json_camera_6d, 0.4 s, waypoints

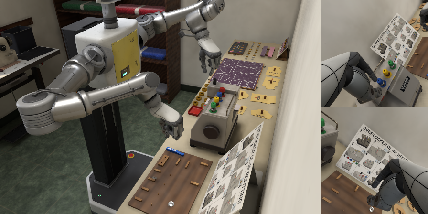R 44 108 1007, 4 83 55, 90 21 -39, 11, tips 15 31 134, 17 70 136, 7 47 80, -11 43 71. L 213 -159 1195, 4 83 55, -58 -43 69, 8, tips 16 -33 134, 17 -68 135, 7 -47 80, -11 -43 71. Base. Camera 894, -4 -83 -55
{"right": {"position": [0.044, 0.108, 1.007], "rotation": [0.442, -0.514, 0.735, 0.896, 0.214, -0.389], "gripper": 0.011, "thumb": [0.015, 0.031, 0.134], "index": [0.017, 0.070, 0.136], "middle": [0.007, 0.047, 0.080], "ring": [-0.011, 0.043, 0.071]}, "left": {"position": [0.213, -0.159, 1.195], "rotation": [-0.810, 0.353, -0.469, -0.585, -0.428, 0.689], "gripper": 0.008, "thumb": [0.016, -0.033, 0.134], "index": [0.017, -0.068, 0.135], "middle": [0.007, -0.047, 0.080], "ring": [-0.011, -0.043, 0.071]}, "base": [0.000, 0.000, 0.000]}

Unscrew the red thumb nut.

{"right": {"position": [0.044, 0.109, 1.006], "rotation": [0.442, -0.513, 0.736, 0.896, 0.214, -0.389], "gripper": 0.011, "thumb": [0.015, 0.031, 0.134], "index": [0.017, 0.070, 0.136], "middle": [0.007, 0.047, 0.080], "ring": [-0.011, 0.043, 0.071]}, "left": {"position": [0.213, -0.159, 1.195], "rotation": [-0.810, 0.352, -0.469, -0.585, -0.429, 0.689], "gripper": 0.075, "thumb": [0.009, 0.007, 0.134], "index": [0.022, -0.108, 0.137], "middle": [0.004, -0.094, 0.134], "ring": [-0.011, -0.043, 0.071]}, "base": [0.000, 0.000, 0.000]}
